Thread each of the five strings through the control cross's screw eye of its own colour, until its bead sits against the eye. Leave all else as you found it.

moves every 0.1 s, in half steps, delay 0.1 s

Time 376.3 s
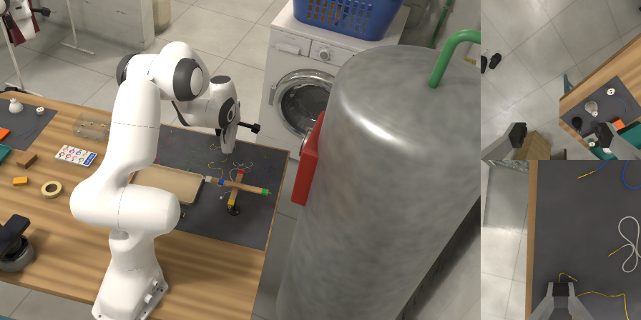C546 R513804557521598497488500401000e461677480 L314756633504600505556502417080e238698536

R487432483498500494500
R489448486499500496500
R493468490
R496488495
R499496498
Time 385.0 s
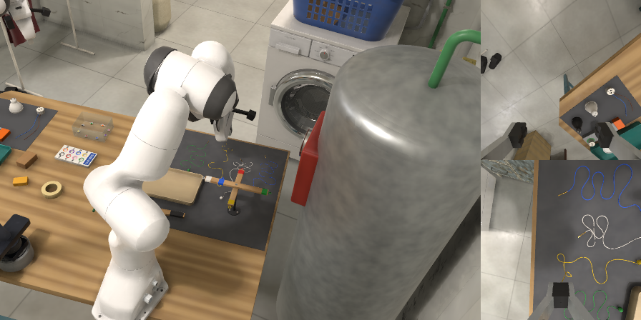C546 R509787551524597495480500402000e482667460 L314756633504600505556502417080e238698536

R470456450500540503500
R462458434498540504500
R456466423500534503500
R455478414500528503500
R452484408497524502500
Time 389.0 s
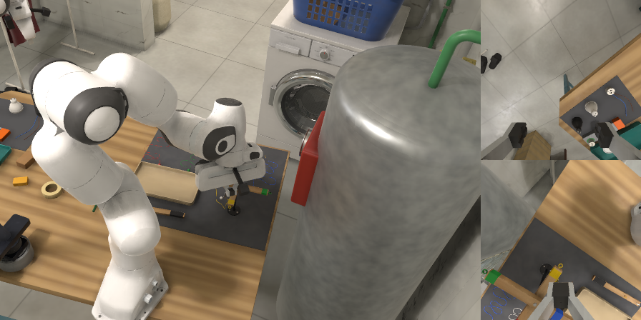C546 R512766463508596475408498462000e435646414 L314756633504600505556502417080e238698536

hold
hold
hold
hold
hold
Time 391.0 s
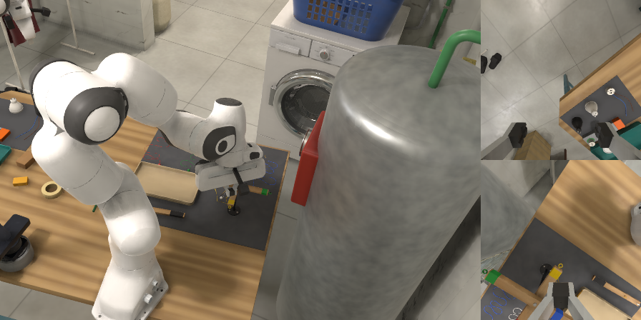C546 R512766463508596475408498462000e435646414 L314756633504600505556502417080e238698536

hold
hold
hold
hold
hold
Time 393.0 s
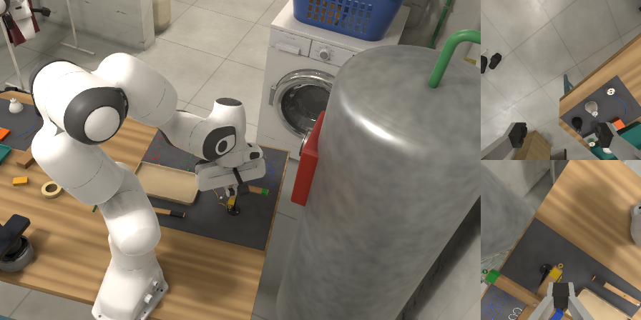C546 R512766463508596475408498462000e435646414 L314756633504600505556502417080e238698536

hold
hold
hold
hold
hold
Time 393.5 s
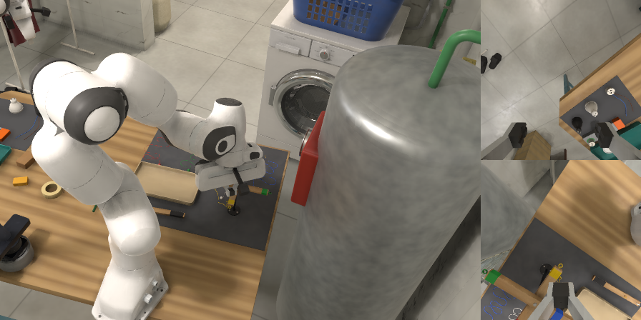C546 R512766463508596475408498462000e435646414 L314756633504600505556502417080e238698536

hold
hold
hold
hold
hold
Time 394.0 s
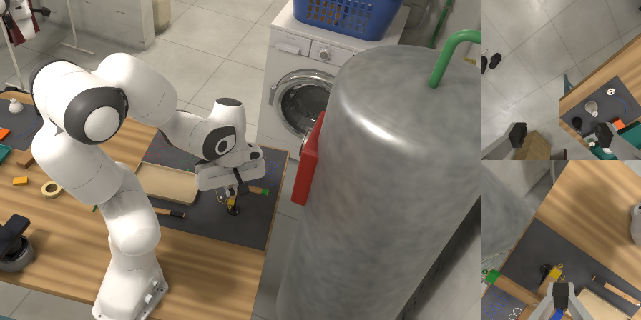C546 R512766463508596475408498462000e435646414 L314756633504600505556502417080e238698536

hold
hold
hold
hold
hold
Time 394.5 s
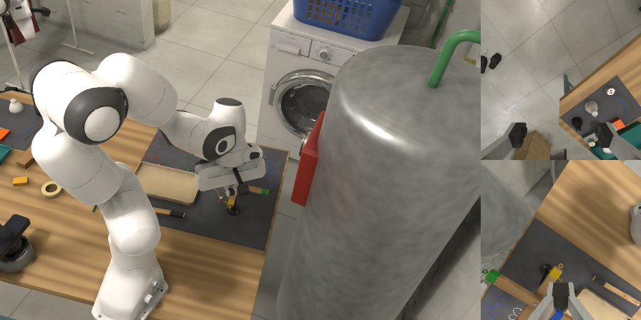C546 R512766463508596475408498462000e435646414 L314756633504600505556502417080e238698536

hold
hold
hold
hold
hold
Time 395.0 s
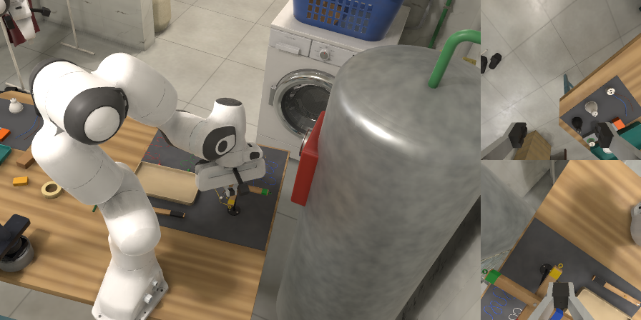C546 R512766463508596475408498462000e435646414 L314756633504600505556502417080e238698536

hold
hold
hold
hold
hold
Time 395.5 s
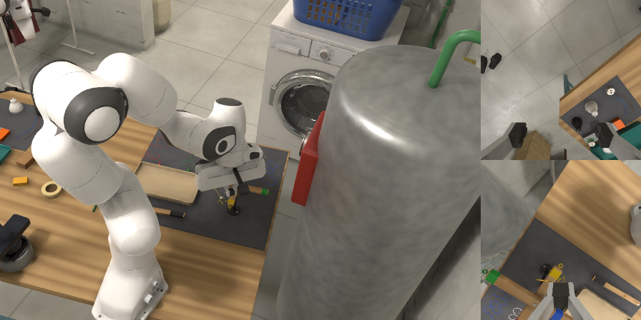C546 R512766463508596475408498462000e435646414 L314756633504600505556502417080e238698536

hold
hold
hold
hold
hold
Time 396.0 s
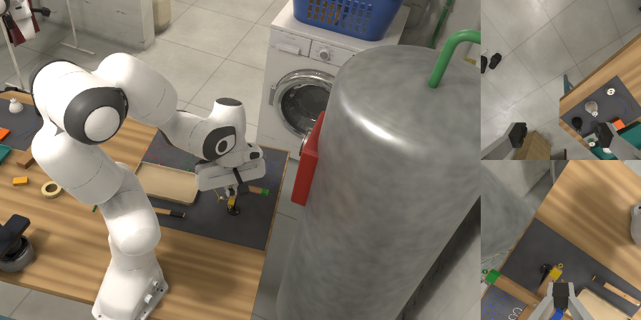C546 R512766463508596475408498462000e435646414 L314756633504600505556502417080e238698536

hold
hold
hold
hold
hold
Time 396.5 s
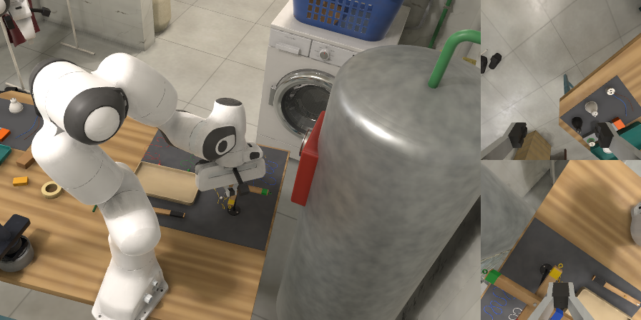C546 R512766463508596475408498462000e435646414 L314756633504600505556502417080e238698536

hold
hold
hold
hold
hold
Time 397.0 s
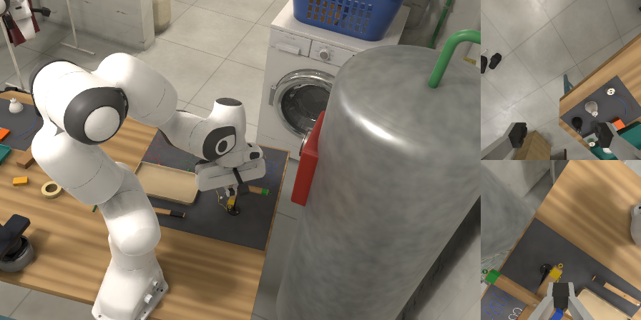C546 R512766463508596475408498462000e435646414 L314756633504600505556502417080e238698536

hold
hold
hold
hold
hold
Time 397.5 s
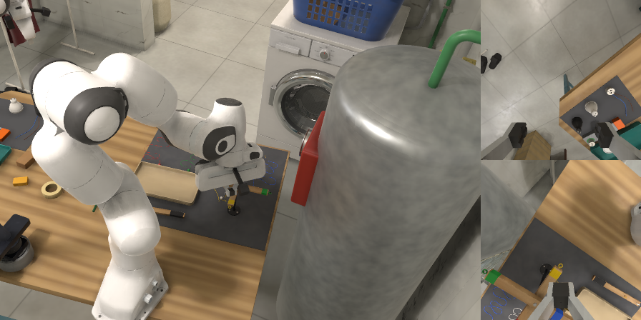C546 R512766463508596475408498462000e435646414 L314756633504600505556502417080e238698536

hold
hold
hold
hold
hold
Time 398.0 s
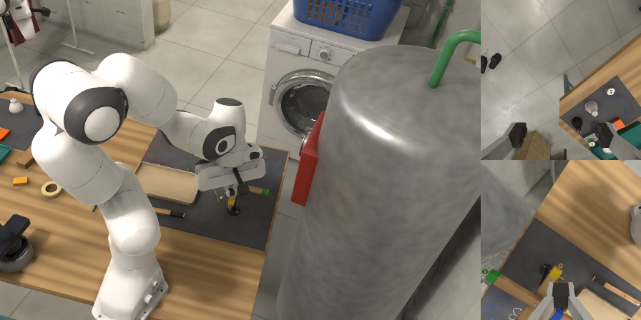C546 R512766463508596475408498462000e435646414 L314756633504600505556502417080e238698536

hold
hold
hold
hold
hold
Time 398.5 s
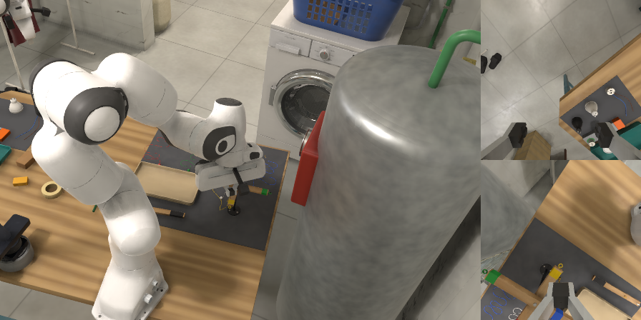C546 R512766463508596475408498462000e435646414 L314756633504600505556502417080e238698536

hold
hold
hold
hold
hold
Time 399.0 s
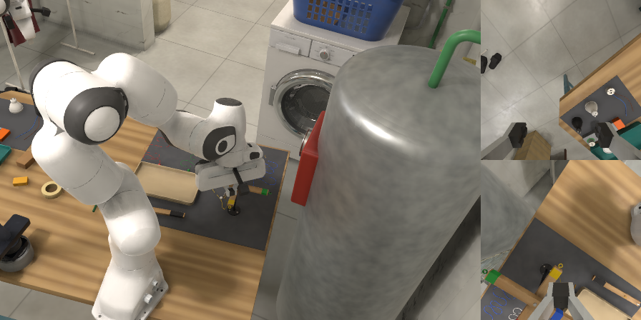C546 R512766463508596475408498462000e435646414 L314756633504600505556502417080e238698536

hold
hold
hold
hold
hold
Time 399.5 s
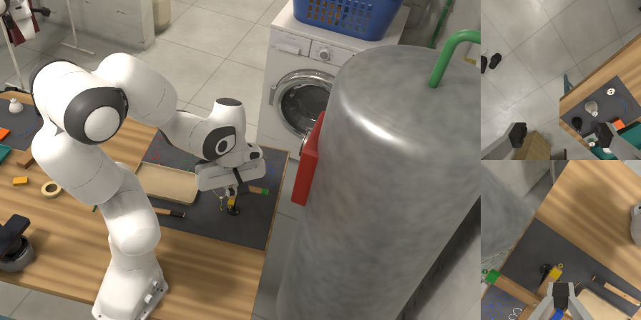C546 R512766463508596475408498462000e435646414 L314756633504600505556502417080e238698536

hold
hold
hold
hold
hold
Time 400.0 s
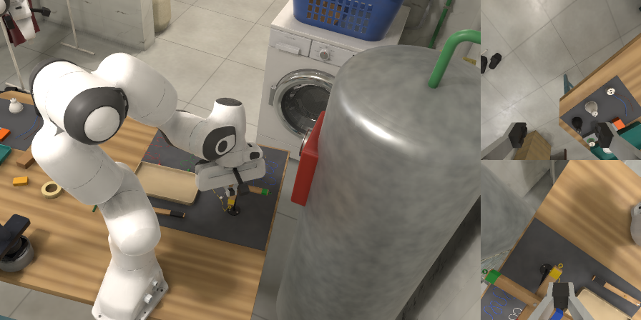C546 R512766463508596475408498462000e435646414 L314756633504600505556502417080e238698536

hold
hold
hold
hold
hold
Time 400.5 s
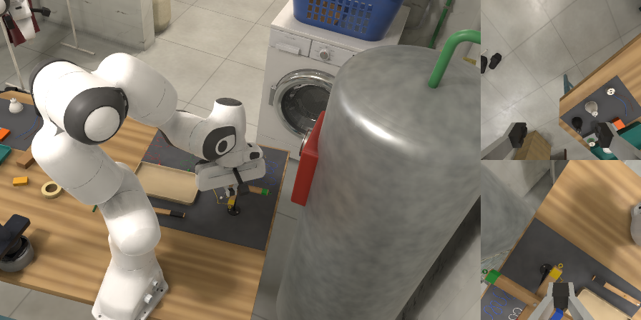C546 R512766463508596475408498462000e435646414 L314756633504600505556502417080e238698536

hold
hold
hold
hold
hold
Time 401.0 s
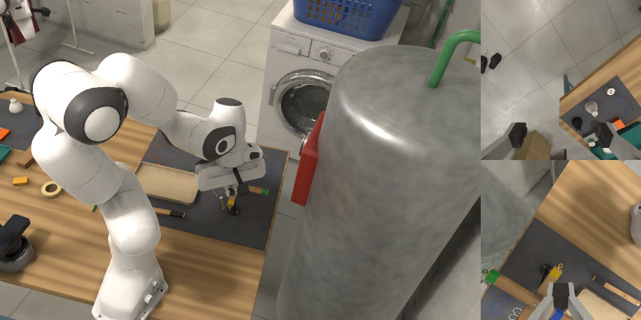C546 R512766463508596475408498462000e435646414 L314756633504600505556502417080e238698536

hold
hold
hold
hold
hold
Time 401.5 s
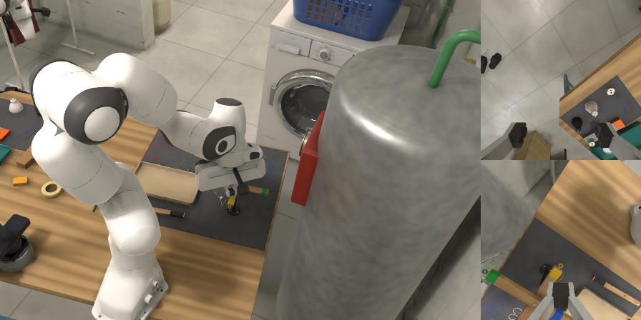C546 R512766463508596475408498462000e435646414 L314756633504600505556502417080e238698536

hold
hold
hold
hold
hold
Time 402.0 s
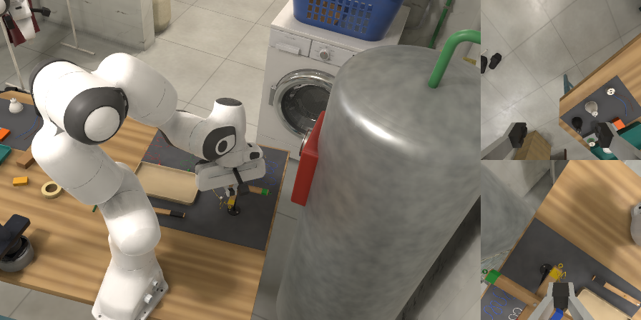C546 R512766463508596475408498462000e435646414 L314756633504600505556502417080e238698536

hold
hold
hold
hold
hold
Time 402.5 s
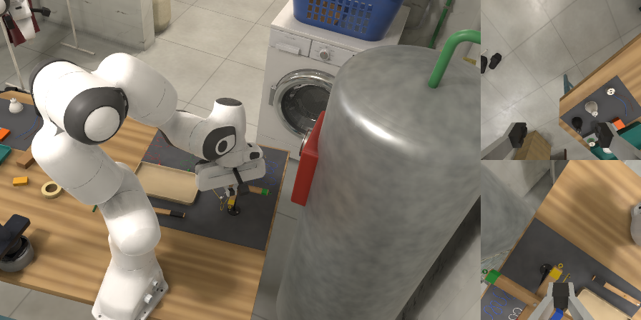C546 R512766463508596475408498462000e435646414 L314756633504600505556502417080e238698536

hold
hold
hold
hold
hold
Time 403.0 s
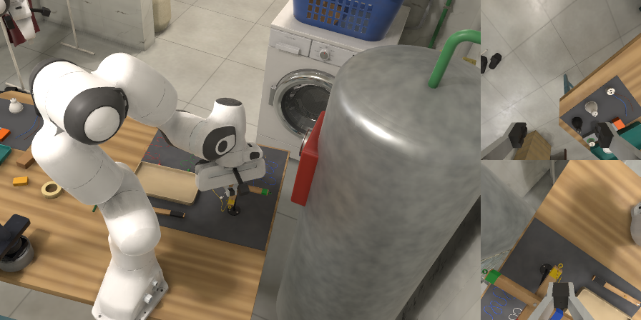C546 R512766463508596475408498462000e435646414 L314756633504600505556502417080e238698536

hold
hold
hold
hold
hold
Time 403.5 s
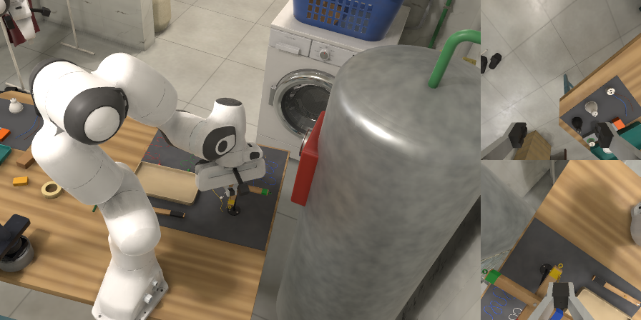C546 R512766463508596475408498462000e435646414 L314756633504600505556502417080e238698536

hold
hold
hold
hold
hold
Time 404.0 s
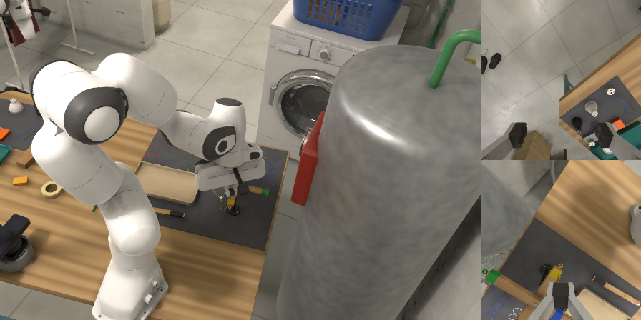C546 R512766463508596475408498462000e435646414 L314756633504600505556502417080e238698536

hold
hold
hold
hold
R500500497
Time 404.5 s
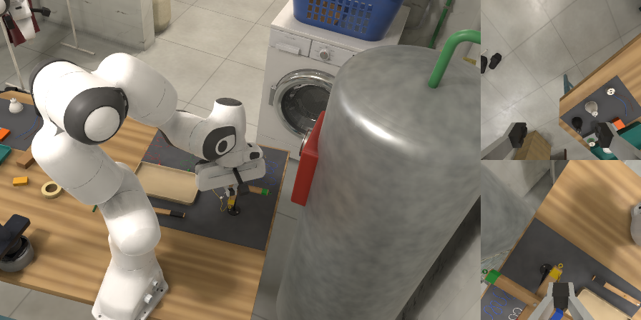C546 R512766463508596475408498462000e435646414 L314756633504600505556502417080e238698536

R501502494
R502502489
R502502486
R502502489
R502504493
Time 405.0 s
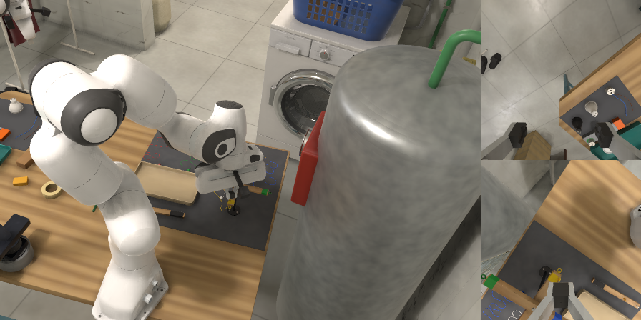C546 R513767460508596475408498462000e434646414 L314756633504600505556502417080e238698536

R500504497
R498506501
R498506504
R498506504
R499504506
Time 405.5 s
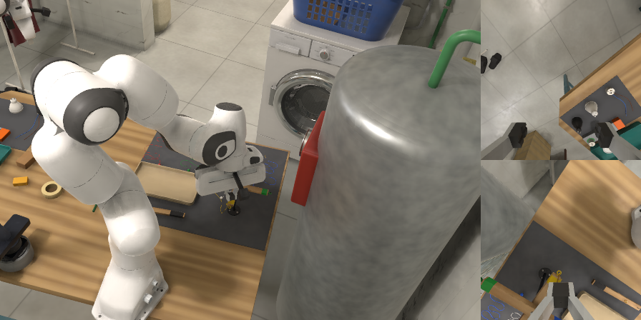C546 R513768460508596475408498462000e435646414 L314756633504600505556502417080e238698536

R499504506
R498506504
R498506504
R498506504
R498506504
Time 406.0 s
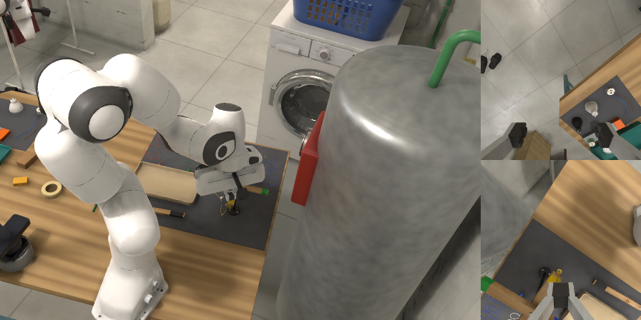C546 R512770461508596475408498462000e437646416 L314756633504600505556502417080e238698536

R498508504
R500508503
R500506503
R500506503
R498506504
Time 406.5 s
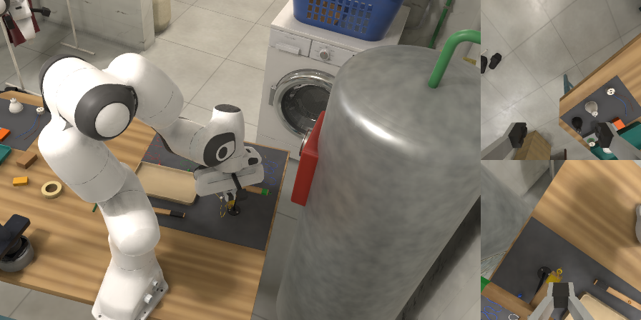C546 R512772462508596475408498462000e439646417 L314756633504600505556502417080e238698536

R498506504
R500506503
R500508503
R500508503
R500506500
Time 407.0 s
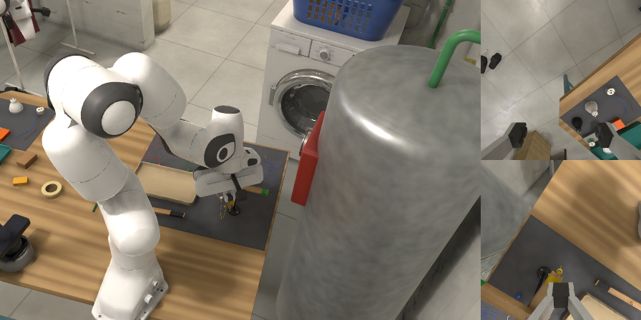C546 R511774463508596475408498462000e441645418 L314756633504600505556502417080e238698536

R500504500
R500504500
hold
hold
hold
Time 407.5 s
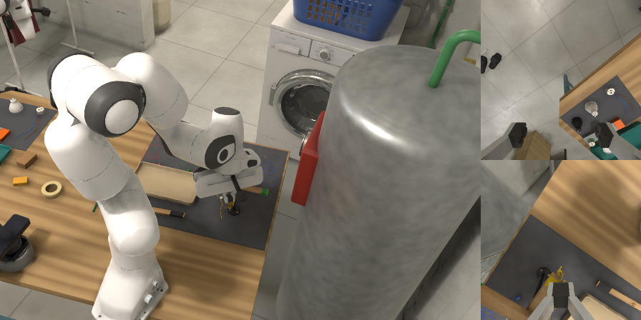C546 R512774463508596475408498462000e442645419 L314756633504600505556502417080e238698536

hold
hold
hold
hold
hold
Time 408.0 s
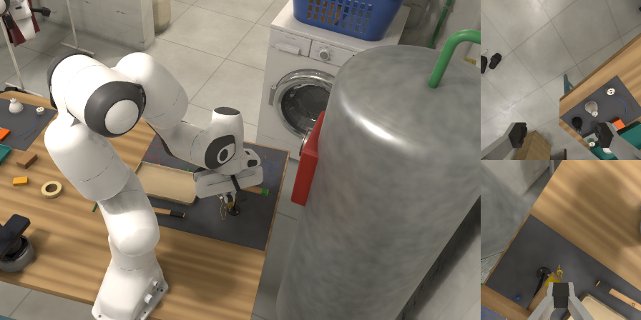C546 R512774463508596475408498462000e442645419 L314756633504600505556502417080e238698536

hold
hold
hold
hold
hold
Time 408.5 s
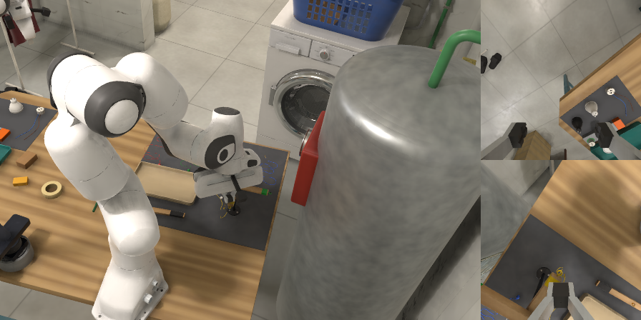C546 R512774463508596475408498462000e442645419 L314756633504600505556502417080e238698536

hold
hold
hold
hold
hold
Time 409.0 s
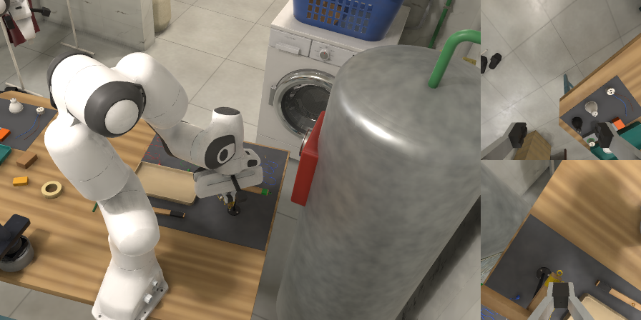C546 R512774463508596475408498462000e442645419 L314756633504600505556502417080e238698536

hold
hold
hold
hold
hold
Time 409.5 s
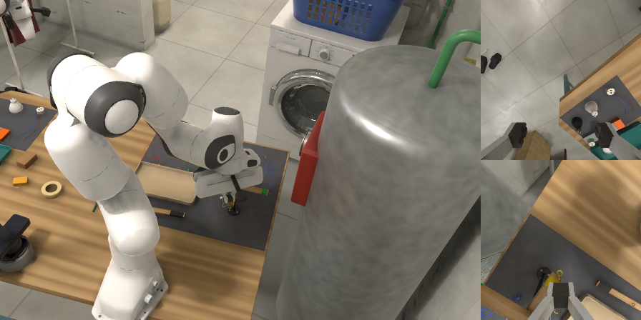C546 R512774463508596475408498462000e442645419 L314756633504600505556502417080e238698536

hold
hold
hold
hold
hold
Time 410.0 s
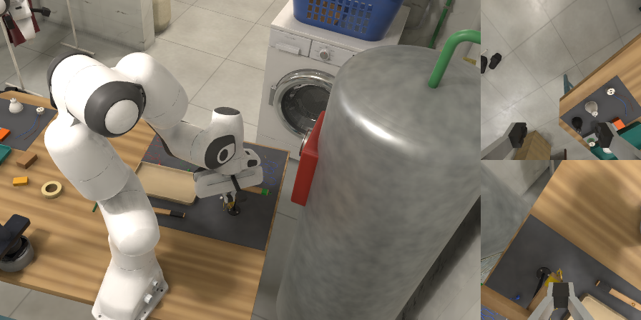C546 R512774463508596475408498462000e442645419 L314756633504600505556502417080e238698536

hold
hold
hold
hold
hold
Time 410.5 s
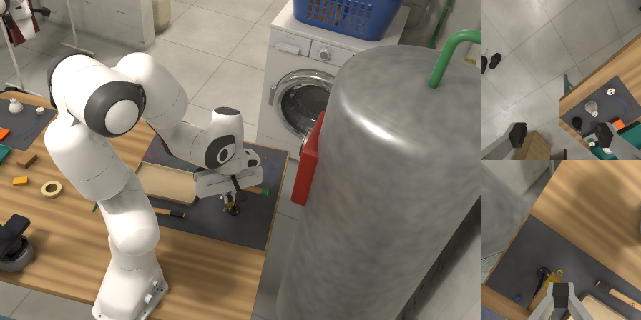C546 R512774463508596475408498462000e442645419 L314756633504600505556502417080e238698536

hold
hold
hold
hold
hold
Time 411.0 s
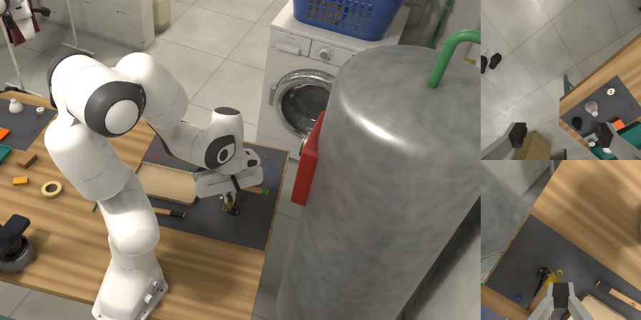C546 R512774463508596475408498462000e442645419 L314756633504600505556502417080e238698536

hold
hold
hold
hold
hold
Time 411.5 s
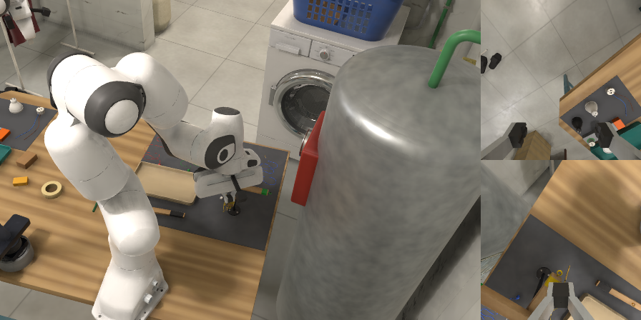C546 R512774463508596475408498462000e442645419 L314756633504600505556502417080e238698536

hold
hold
hold
hold
hold
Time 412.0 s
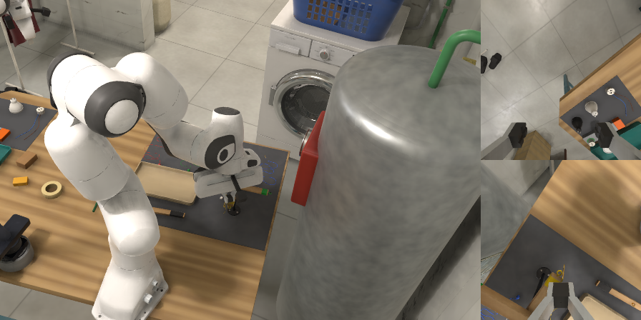C546 R512774463508596475408498462000e442645419 L314756633504600505556502417080e238698536

hold
hold
hold
hold
hold
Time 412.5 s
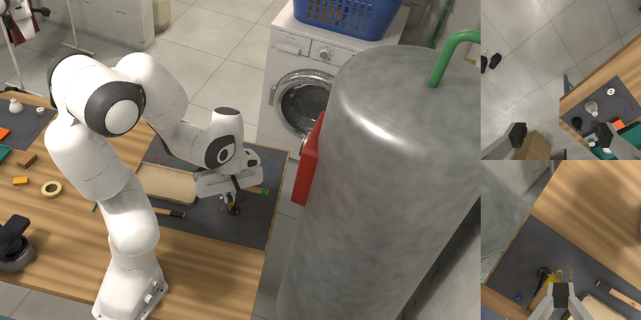C546 R512774463508596475408498462000e442645419 L314756633504600505556502417080e238698536

hold
hold
hold
hold
hold
